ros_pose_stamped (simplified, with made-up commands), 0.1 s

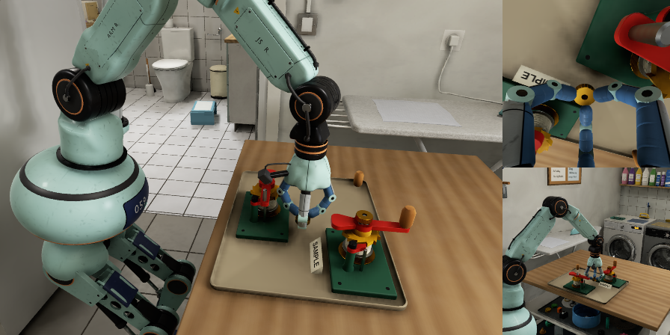R 480 -153 50, 1 0 -100, 8 100 0, 23, tips 0 -22 133, 16 10 133, -15 8 133. Base. Camera 437 -734 479, -10 87 -48, 99 13 2
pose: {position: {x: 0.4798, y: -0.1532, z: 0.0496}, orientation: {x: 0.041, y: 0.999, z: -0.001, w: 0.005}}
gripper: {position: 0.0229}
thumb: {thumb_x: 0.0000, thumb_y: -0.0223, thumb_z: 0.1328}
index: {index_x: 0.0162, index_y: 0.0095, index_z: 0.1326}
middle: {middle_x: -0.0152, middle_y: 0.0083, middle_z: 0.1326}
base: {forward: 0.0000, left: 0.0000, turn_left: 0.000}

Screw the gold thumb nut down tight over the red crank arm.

pose: {position: {x: 0.4558, y: -0.1322, z: 0.0867}, orientation: {x: -0.112, y: 0.994, z: 0.000, w: 0.005}}
gripper: {position: 0.0083}
thumb: {thumb_x: 0.0000, thumb_y: -0.0163, thumb_z: 0.1298}
index: {index_x: 0.0082, index_y: 0.0045, index_z: 0.1276}
middle: {middle_x: -0.0082, middle_y: 0.0043, middle_z: 0.1286}
base: {forward: -0.0001, left: 0.0001, turn_left: 0.000}
